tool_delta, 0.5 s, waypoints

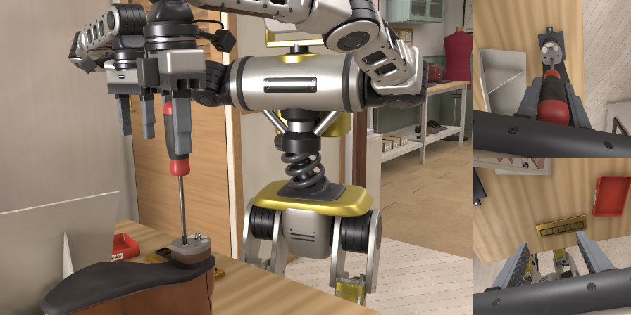R -200 137 908, 0 100 0, -73 0 69, 66. L -82 112 618, 0 100 0, 42 0 -91, 29. Base. Camera 470, -1 21 98, 100 4 0

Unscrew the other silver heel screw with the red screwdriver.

R500499500 L500499502500500368471 B500500500
